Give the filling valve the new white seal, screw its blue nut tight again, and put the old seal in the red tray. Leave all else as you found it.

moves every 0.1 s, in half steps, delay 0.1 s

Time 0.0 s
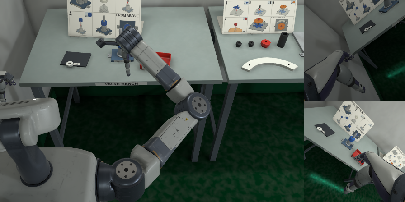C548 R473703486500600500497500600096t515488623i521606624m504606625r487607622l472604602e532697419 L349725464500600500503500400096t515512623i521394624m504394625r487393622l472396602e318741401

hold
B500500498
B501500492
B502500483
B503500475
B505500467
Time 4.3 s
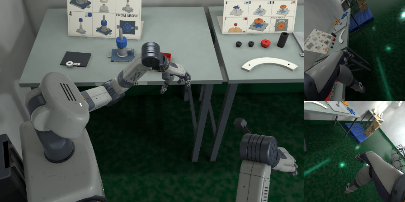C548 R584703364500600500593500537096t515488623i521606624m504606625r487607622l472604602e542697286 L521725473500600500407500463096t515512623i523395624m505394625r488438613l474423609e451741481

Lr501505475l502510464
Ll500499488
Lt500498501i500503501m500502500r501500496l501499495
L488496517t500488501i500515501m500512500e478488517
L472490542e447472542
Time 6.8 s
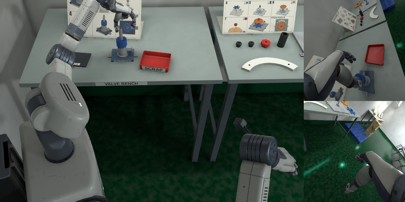C548 R584703364500600500593500537096t515488623i521606624m504606625r487607622l472604602e542697286 L461709565501600499414500449071t515496625i524410626m507411625r490460566l478461560e401705499

L479502537
hold
hold
hold
hold
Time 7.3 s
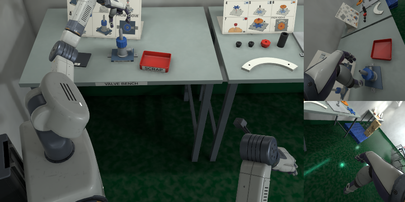C548 R584703364500600500593500537096t515488623i521606624m504606625r487607622l472604602e542697286 L457710571500600500415500448071t515496625i524410626m507411625r490460566l478461560e403703499

hold
L500500500
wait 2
L500522497500512500500t500501500i500499500
L502544496500524500500t500492500i500504500m499505500r500500499l500500499
L502554499500532500500t500497500i500504500m499503500r499500500
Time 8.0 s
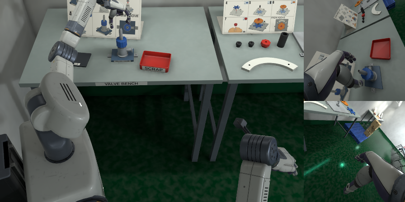C548 R584703364500600500593500537096t515488623i521606624m504606625r487607622l472604602e542697286 L457713571500600500412500453071t515496625i524410626m507411625r490460566l478461560e403704499

L503550500502534499500t500490500i500505500m500506500r500500499
L500546500500534500500t500501500i500501500m500499500r500500501l501500500
L500544500500536500500m500499500
L500544500500536500500
L502548499500534500500
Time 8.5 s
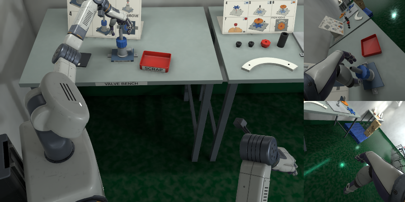C548 R584703364500600500593500537096t515488623i521606624m504606625r487607622l472604602e542697286 L457725571500600500402500482063t515491625i524414626m506414625r490460566l479461559e406707499

L500546500500530500500
L500540500500524500500
L500526500
hold
hold
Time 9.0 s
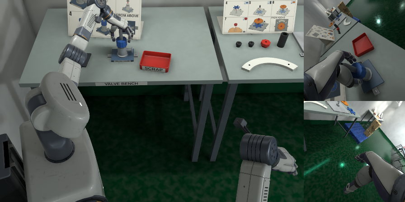C548 R584703364500600500593500537096t515488623i521606624m504606625r487607622l472604602e542697286 L457735571500600500400500502064t515492625i524414626m506414625r490460566l479461559e412708500

L499498498500500500500
hold
L500500500
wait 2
L500500500500498500500t500496500i500505500m500506500
L500500500500496500500t500490500i500511500m500511500
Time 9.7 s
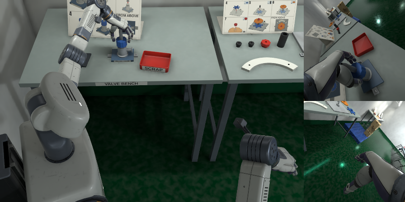C548 R584703364500600500593500537096t515488623i521606624m504606625r487607622l472604602e542697286 L457735571500600500400500502063t515492625i524414626m506414625r490460566l479461559e412708500

L500500500500496500500m500506500
L500500500500496500500t500493499i500503499m500504499r500500499
L501500502500494500500t501481497i499505499m500507498r500500497l500500498
L501500502500488500500t502469492i499512498m500514496
L501500502500476500500t503467491i498514498m500515496r500500497l501500497
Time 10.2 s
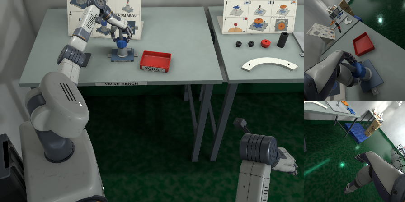C548 R584703364500600500593500537096t515488623i521606624m504606625r487607622l472604602e542697286 L457735571500600500400500498049t515486625i524422625m506422625r490460565l479461559e410709500

L503500500500462500500t503466491i498517497m499518496r500500497e455522492
L503500500500454500500t502470492i498516497m499516496r500500497l501499497e460534488
L503500500500454500500t501474494i499513498m500514497r500500497e476542486
L501500502500450500500t501478496i499510499m500510498r500500497l500500498
L500500500500426500500t501482497i499507499m500508498r500500497l500500498e478548482
